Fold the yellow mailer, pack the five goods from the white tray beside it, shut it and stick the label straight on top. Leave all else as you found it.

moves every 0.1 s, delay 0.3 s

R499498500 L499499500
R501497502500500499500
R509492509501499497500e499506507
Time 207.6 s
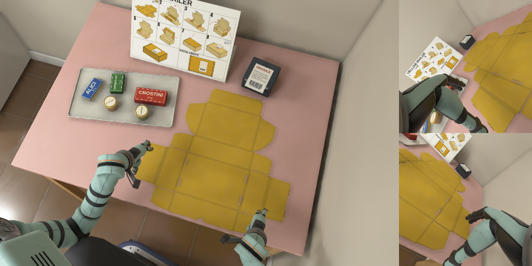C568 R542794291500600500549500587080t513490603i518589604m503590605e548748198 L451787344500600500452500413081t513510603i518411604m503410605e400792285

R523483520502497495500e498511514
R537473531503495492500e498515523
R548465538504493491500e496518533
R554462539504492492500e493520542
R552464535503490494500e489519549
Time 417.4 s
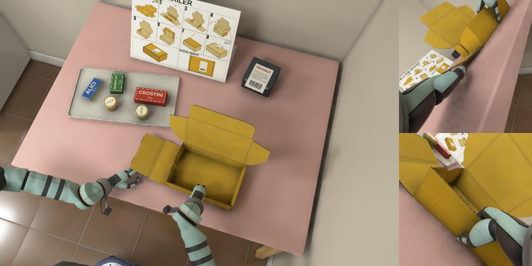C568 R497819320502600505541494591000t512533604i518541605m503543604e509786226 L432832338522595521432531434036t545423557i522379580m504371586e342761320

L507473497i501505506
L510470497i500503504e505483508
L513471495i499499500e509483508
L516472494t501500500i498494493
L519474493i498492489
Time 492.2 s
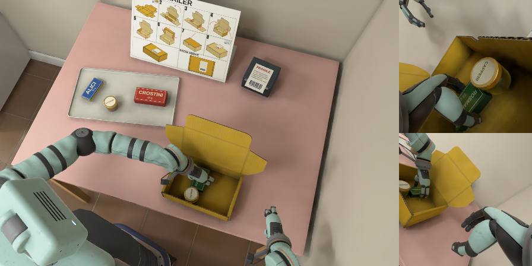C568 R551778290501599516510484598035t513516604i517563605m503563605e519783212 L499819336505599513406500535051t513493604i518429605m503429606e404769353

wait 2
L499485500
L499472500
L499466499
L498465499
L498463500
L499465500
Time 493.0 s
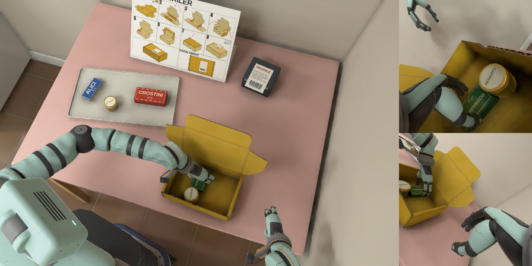C568 R551778290501599516510484598035t513516604i517563605m503563605e519783212 L499812336505599513406500535054t513494604i518427605m503428606e404766354

L499478500
L499492499
hold
hold
L493490500500496500500t500503500i500498500m500497500
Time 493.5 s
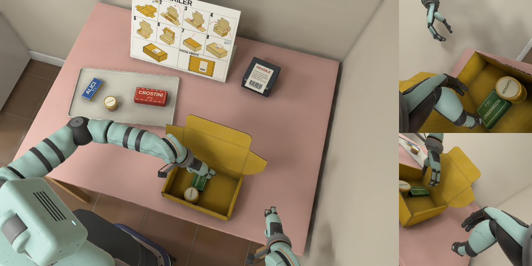C568 R551778290501599516510484598035t513516604i517563605m503563605e519783212 L499797336505599513406500535054t513494604i518427605m503428606e405757357

L487482502500492499500t500508500i500492500m500492500
L480485504499488499500t500513500i500487500m500487500
L475492504498484499500
L473497504498482499500
L473498505499482500500
L473499505499483500500
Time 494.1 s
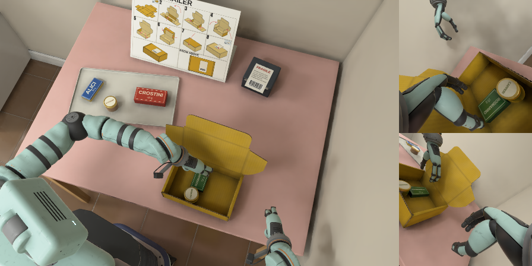C568 R551778290501599516510483598035t513516604i517563605m503563605e519783212 L495792337504599513403501524069t513501605i518419606m503420606e401754361

L473499505498483500500
L472498505498482500500
L472498505499482500500
L473499505499482500500
L473499505498482500500
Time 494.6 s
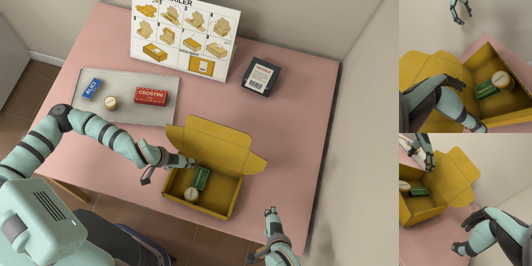C568 R551778290501599516510483598035t513516604i517563605m503563605e519783212 L480792339502599511400503491080t513507604i518414605m503414606e390754367

L473499505499482500500
L473499506499482500500
L473499506498482500500
L474499507498482500500
L475499511499483500500
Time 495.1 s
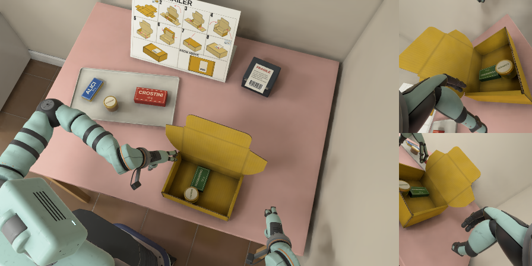C568 R551778290501599516510484598035t513516604i517563605m503563605e519783212 L466792342500600509409504458080t513507604i518414605m503414606e382752371

L476499516499482500500
L479499523499482500500
L483499530499483500500
L489499540499484500500
L495499548499486500500
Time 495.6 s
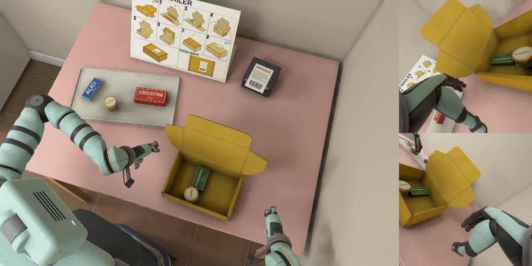C568 R551778290501599516510484598035t513516604i517563605m503563605e519783212 L452792348500600506429504430080t513507604i518414605m503414606e374749373

L498499551499488500500
L500498551499489499500
L501498551500489499500
L501499551500489499500
L500499551500489499500
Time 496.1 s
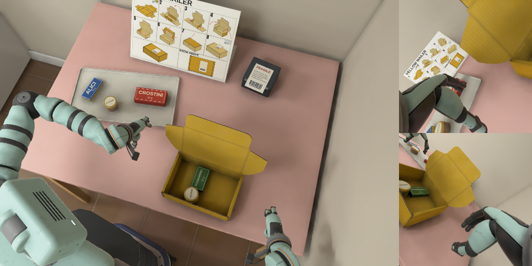C568 R551778290501599516510484598035t513516604i517563605m503563605e519783212 L448792371499600503451502413080t513507604i518414605m503414606e366747374

L500499552500489499500
L501498552500489499500
L501498550500490499500
L501499543501491499500
L500499534501493499500
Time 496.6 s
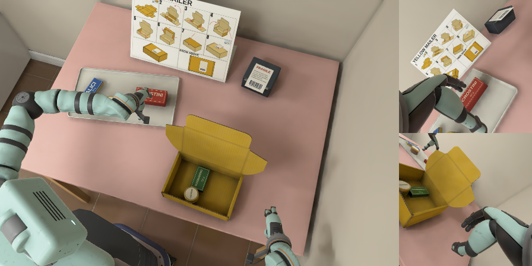C568 R551778290501599516510484598035t513516604i517563605m503563605e519783212 L449792399499600500471500404080t513507604i518414605m503414606e366748374

L499498519501496500500
hold
hold
hold
hold
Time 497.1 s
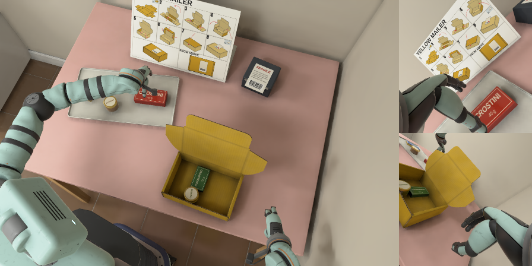C568 R551778290501599516510484598035t513516604i517563605m503563605e519783212 L449792420500600499486499401080t513507604i518414605m503414606e374748373

hold
L500512499
L501526498
L501532498
L501531498
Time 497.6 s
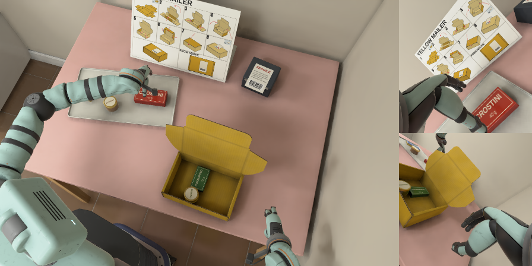C568 R551778290501599516510484598035t513516604i517563605m503563605e519783212 L449793420500600500486500401080t513507604i518414605m503414606e374748373

L500528498
L499524499
L499522500
L498520499
L498511499
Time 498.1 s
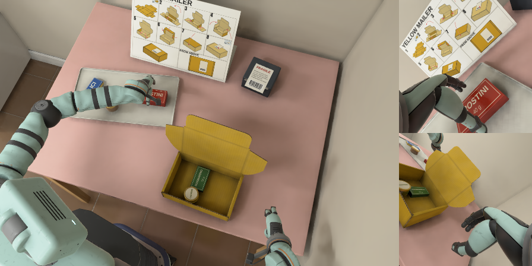C568 R551778290501599516510484598035t513516604i517563605m503563605e519783212 L450810420499600500486500401080t513507604i518414605m503414606e376756371

hold
L499499499
hold
hold
hold
Lt500494500i500506500m500504499
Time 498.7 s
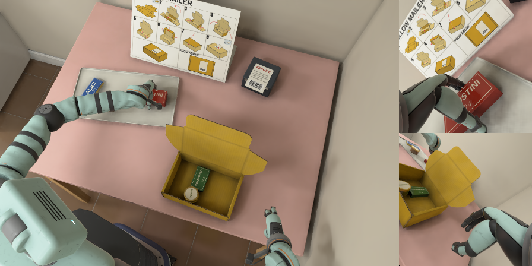C568 R551778290501599516510484598035t513516604i517563605m503563605e519783212 L450817420500600500486500401080t513507604i518414605m503414606e377761370

Lt500488500i500511500m500510499
Lt500488500i500511500m500511500
Lt500490500i500511500m500512501
Lt499488500i500512500m500512500
Lt500499500i500499500
Lt500490500i500502500m500500499
Lt501480498i499507499m501501499
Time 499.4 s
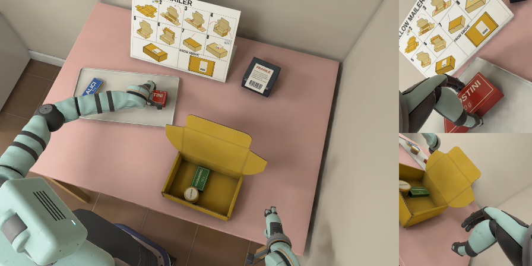C568 R551778290501599516510484598035t513516604i517563605m503563605e519783212 L450817420500600500486500401056t513495605i518427606m503426605e377761370

Lt501474497i499513499m501504499
Lt501477497i499514499m500508499
Li500516499m500510499
hold
hold
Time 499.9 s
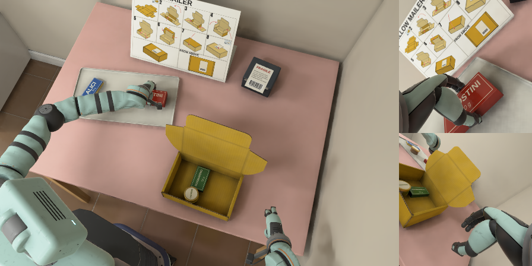C568 R551778290501599516510484598035t513516604i517563605m503563605e519783212 L450817420500600500486500401052t513492605i518427605m503426605e377761370

L498484500t502477496
L498470499
L499462497e496481505
L499460492500501500500e495480505
L498468477500504500500e489486505
L497479461500507500500e484492504
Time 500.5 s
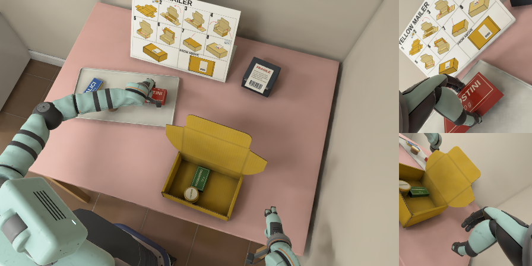C568 R551778290501599516510484598035t513516604i517563605m503563605e519783212 L450811420500600500486500401052t513492605i518428605m503427605e376758371

L496487452499508500500e485496503
L496492448499508500500e488498502
L497495447499508500500
L497496447499509501500
L497496446499509501500
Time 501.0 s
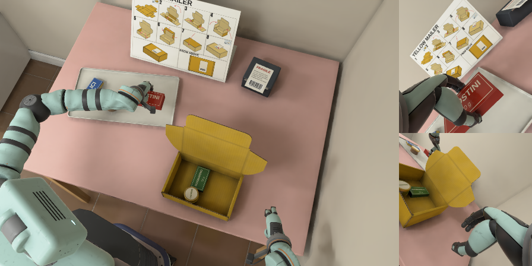C568 R551778290501599516510484598035t513516604i517563605m503563605e519783211 L450797405500600501477501403052t513492605i518428605m503427605e369751374

L497495446499509500500
L496495446499509500500
L497495447499509501500
L502495447499511501500
L507496449499513500500
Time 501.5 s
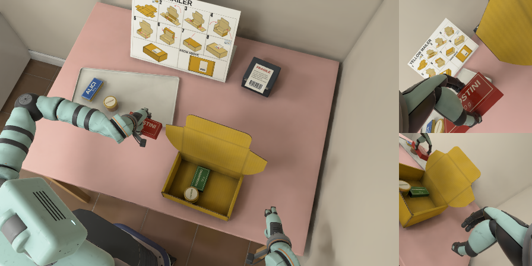C568 R551778290501599516510484598035t513516604i517563605m503563605e519783212 L448795376501600501462501408052t513492605i518428605m503427605e366750374

L514496457499516500500
L521497467499518501500
L526498476499518500500
L528499483499518500500
L529500487499518500500
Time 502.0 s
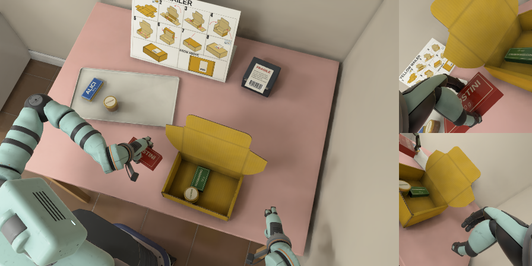C568 R551778290501599516510484598035t513516604i517563605m503563605e519783212 L451793349500600501442501419052t513492605i518428605m503427605e376749373

L530500489500518499500
L531500489500519498500
L531499489500519499500
L531499490500518499500
L531500490499518499500
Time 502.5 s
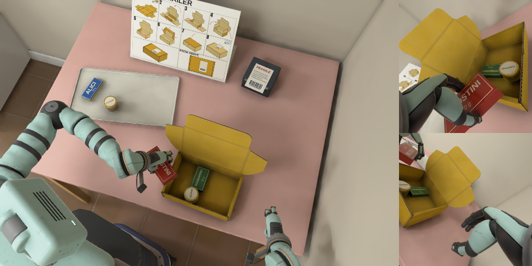C568 R551778290501599516510484598035t513516604i517563605m503563605e519783212 L467793340499600500418499443052t513492605i518428605m503427605e386754369

L531500490499518499500
L530499490500518498500
L530499490500518498500
L531499490500518499500
L531499489500518499500
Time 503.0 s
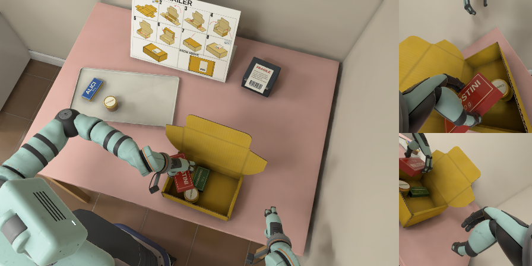C568 R551778290501599516510484598035t513516604i517563605m503563605e519783212 L485794334499600500403499475052t513492605i518428605m503427605e397757363

L531500489500518499500
L531500490500518499500
L530499490500518498500
L527499491500516498500e526493472
L522499493500513499500e524488473
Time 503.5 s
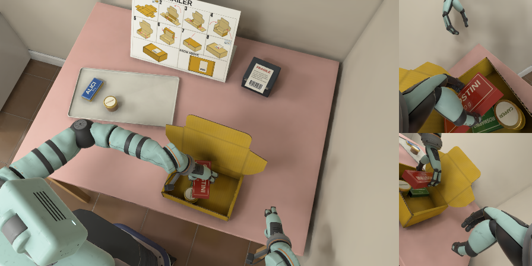C568 R551778290501599516510484598035t513516604i517563605m503563605e519783212 L502795328499600500400499509052t513492605i518428605m503427605e409757353

L512499496500508499500e515492482
hold
hold
hold
hold
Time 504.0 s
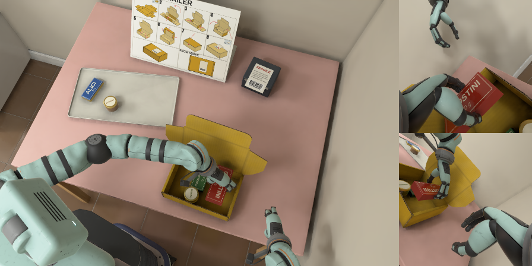C568 R551778290501599516510484598035t513516604i517563605m503563605e519783212 L516795324499600500406499535052t513492605i518428605m503427605e422753341

hold
L498510499e501502497
L498522499e501505496
L498526500e502505495
L498527500e503504494
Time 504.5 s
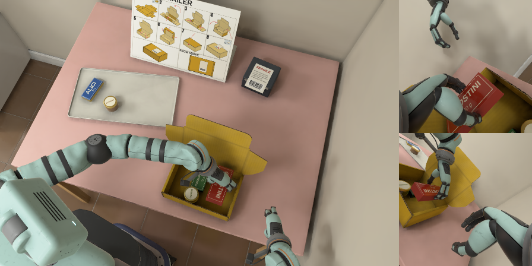C568 R551778290501599516510484598035t513516604i517563605m503563605e519783212 L516796324500600500406500535052t513492605i518428605m503427605e421753341

L498526500e504505492
L498525500e504507491
L498520499e504506491
L498514499e504504492
L498507500
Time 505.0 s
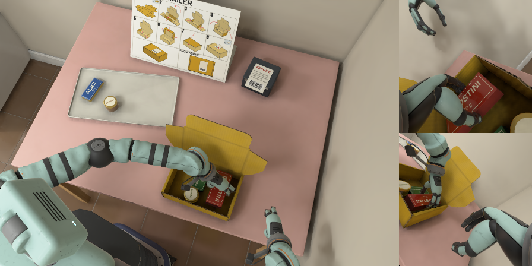C568 R551778290501599516510484598035t513516604i517563605m503563605e519783212 L516812324500600500406500535052t513492605i518428605m503427605e422755339

hold
hold
hold
L499498500500500500500
hold
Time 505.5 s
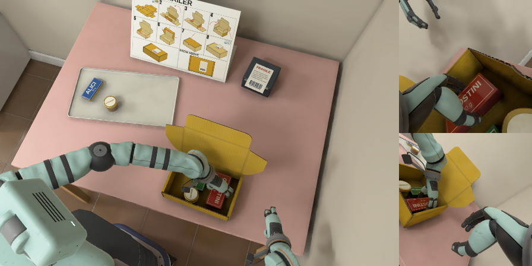C568 R551778290501599516510484598035t513516604i517563605m503563605e519783212 L516817324501600500406501535052t513492604i518428606m503428605e423757336

L498499500
hold
L498498499
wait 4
Lt500488499i499508500m500504500
Lt500501500i500501500m500501500
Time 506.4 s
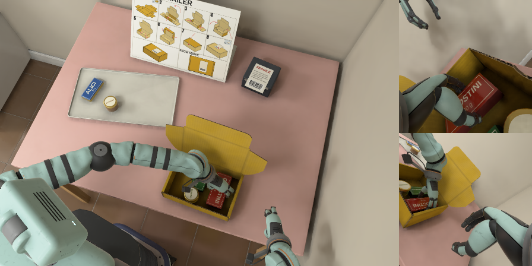C568 R551778290501599516510484598035t513516604i517563605m503563605e519783212 L516817324501600500406501535053t513493604i518428606m503427605e423757336

Li500499500m500499500
Lt500501500i500498500m500498500
Lt500501500i500498500m500498500
Lt500502500i500497500m500497500
Lt500503500i500496500m500496500
Lt500503500i500498500m500498500
Li500501500
Li500501500m500501500
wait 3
Lt500499500
L497498499
hold
Lt499500500
hold
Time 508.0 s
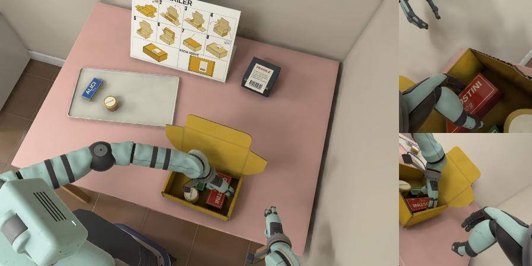C568 R551778290501599516510484598035t513516604i517563605m503563605e519783212 L516817324500600500406500535062t513499604i518424606m503424605e423757336

hold
L498485499e501488503
L497473499e501478508
L497466500
L497464499
L497463499e500476506
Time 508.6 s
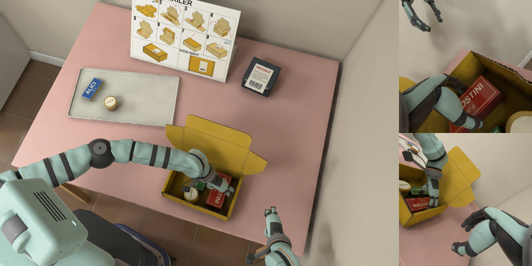C568 R551778290501599516510484598035t513516604i517563605m503563605e519783212 L516813324500600500406500535062t512498604i518424606m503424605e423754338

L497466500
L497479500
L498492499
hold
hold
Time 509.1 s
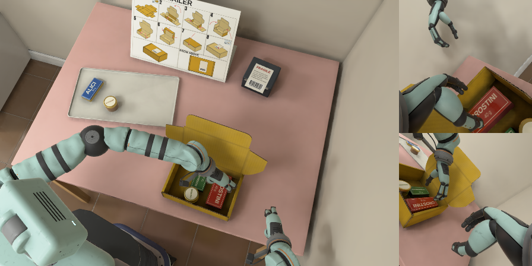C568 R551778290501599516510484598035t513516604i517563605m503563605e519783212 L515795324501600500406501535062t512498604i518424606m503424605e422741343

hold
hold
L481493506501500500500t500503500i499497500m500497500
L463488512
L452490516501501500500t500502500i500498500
L447495516501501500500e460484535
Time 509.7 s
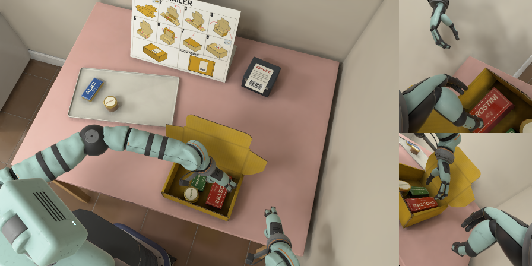C568 R551778290501599516510484598035t513516604i517563605m503563605e519783212 L514795324500600500406500535062t512498604i518424606m503424605e422740343

L446498516501501500500e458485531
L447499516501501500500
L447499516501501501500
L447498516501501501500
L446499516501501501500
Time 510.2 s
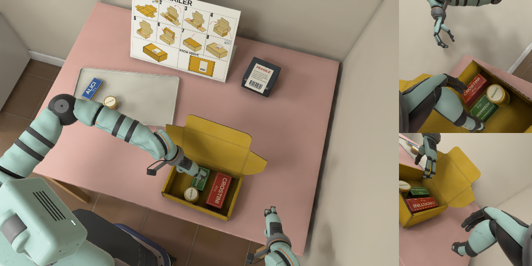C568 R551778290501599517510483598035t513516604i517563605m503563605e519783212 L488792333502600503407501536067t512501604i518421606m503421605e401730362

L446499516501501500500
L448499518501501500500
L450500522501501501500e450497505
L453500527501501501500e452498501
L457500532501501501500e453501498
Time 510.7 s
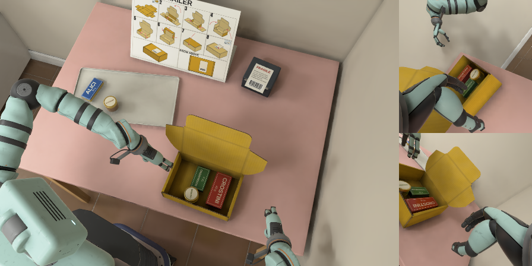C568 R551778290501599517510483598035t513516604i517563605m503563605e519783212 L460792343504600505407501537067t512501604i518421606m503421605e374727373

L461499538501501500500
L465500542501501500500
L467501543
L468500544501501500500
L468500544
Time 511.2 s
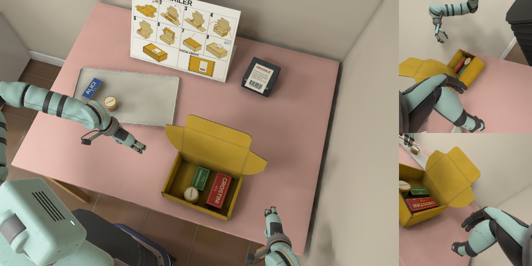C568 R551778290501599517510483598035t513516604i517563605m503563605e519783212 L437792360504600507408501539067t512501604i518421606m503421605e347727373

L468501543501501500500
L468500543502501500500
L469500544e490502496
L469500543502500500500
L469500543
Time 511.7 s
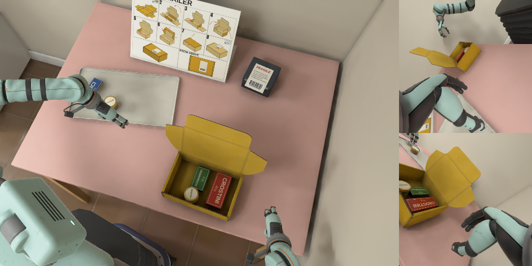C568 R551778290501599516510484598035t513516604i517563605m503563605e519783212 L420793384505600508409501541067t512501604i518421606m503421605e332732369

L469501543501500500500
L469501543502501500500
L469500543
L470500542502500500500e512520505
L474500537502500500500e515524505
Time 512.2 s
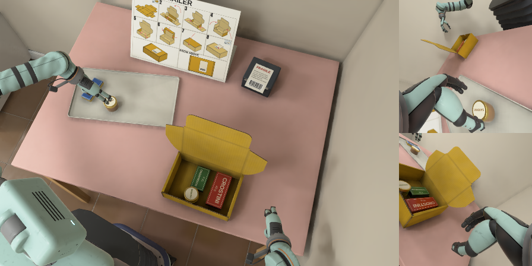C568 R551778290501599516510484598035t513516604i517563605m503563605e519783212 L403794409506599510409501542067t512501604i518421606m503421605e328735368

L478501529e518519506
L487500516e514510504
hold
hold
hold
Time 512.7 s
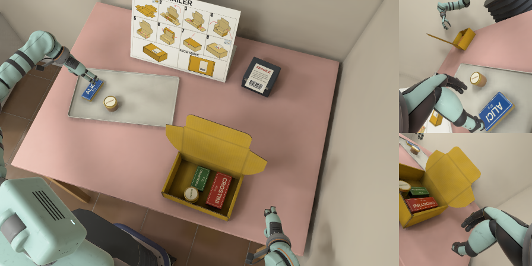C568 R550778291501599516510484598035t513516604i517563605m503563605e519783212 L389795429507599512409501543067t512501604i518421606m503421605e334744371

hold
hold
L501499499
L502499499
hold
hold
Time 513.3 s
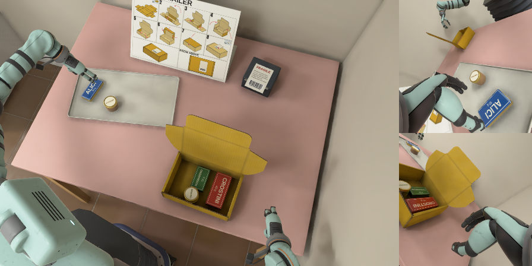C568 R550778290501599516510484598035t513516604i517563605m503563605e519783212 L389795429506599513409500542067t512501604i518421606m503421605e335744371

L499498499
hold
L499505499
L499519499e505518500
L498529500e507527499
L498532500
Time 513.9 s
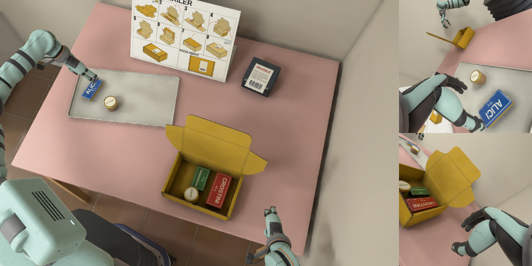C568 R550778290501599516510484598035t513516604i517563605m503563605e519783212 L390795429506599513409500542067t512501604i518421606m503421605e336745371

L498530500
L499526499
L499523498
L499522498
L500516499
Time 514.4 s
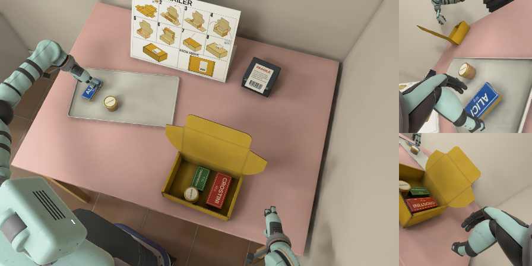C568 R550778291501599516510484598035t513516604i517563605m503563605e519783212 L389811430506599512409500542067t512501604i518421606m503421605e339755371

L499507499
hold
hold
hold
Lt500494500i500505500m500505500
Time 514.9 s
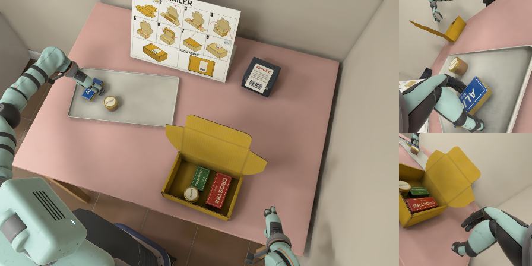C568 R551778290501599516510484598035t513516604i517563605m503563605e519783212 L389820430506599512409500542067t512501604i518421606m503421605e342760370

Lt500489500i500510500m500511500
Lt500488500i500511500m500512500
Lt500489500i500512500m500512500
Lt500489500i500512500m500512500
Lt500502500i500512500m500501500
Li500512500m500499499
